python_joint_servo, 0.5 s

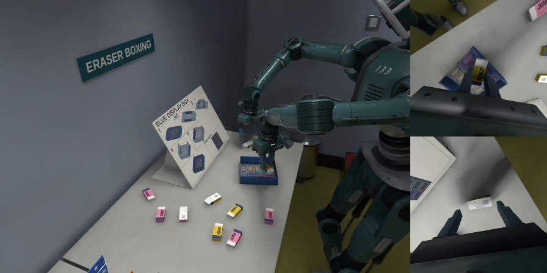R joints 93 40 -124 88 94 -58 -89, 491 -240 54, 0 1 -100, -71 -70 -1, 80. L joints 91 14 -116 93 90 -65 22, 428 25 79, 0 1 -100, 83 56 0, 25. Torso joints 483. Base. Camera 539 937 728, 12 -86 -50, -99 -12 -3
right.servo_j([1.620, 0.695, -2.160, 1.536, 1.644, -1.004, -1.545])
right.gripper.move(0.080)
left.servo_j([1.595, 0.238, -2.023, 1.616, 1.578, -1.132, 0.388])
left.gripper.move(0.025)
torso.move(0.483)
base.move(0.000, 0.000, 0.000)

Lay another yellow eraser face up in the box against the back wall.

right.servo_j([1.615, 0.692, -2.161, 1.532, 1.642, -0.999, -1.544])
left.servo_j([1.533, 0.019, -1.998, 1.456, 1.581, -1.141, -0.101])
left.gripper.move(0.021)
torso.move(0.486)
